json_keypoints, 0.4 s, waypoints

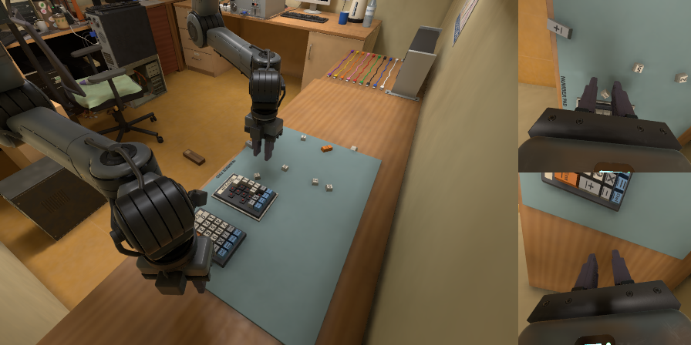R 348 -270 100, 0 1 -100, 87 49 0, 28. L 258 130 68, 0 0 -100, 100 -1 0, 28. Base. Camera 526 -348 537, -35 61 -71, 85 52 2
{"right": {"points": [348.1, -270.9, 220.1, 326.9, -282.2, 100.1, 368.8, -258.3, 100.1]}, "left": {"points": [258.4, 130.0, 188.3, 282.4, 129.4, 68.3, 234.4, 129.7, 68.3]}, "base": [0.0, 0.0, 0.000]}

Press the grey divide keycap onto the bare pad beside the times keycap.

{"right": {"points": [348.1, -270.9, 219.9, 327.0, -282.3, 99.9, 368.9, -258.5, 99.9]}, "left": {"points": [197.6, 265.1, 176.4, 221.7, 265.2, 56.4, 173.7, 266.1, 56.4]}, "base": [0.0, 0.2, 0.000]}
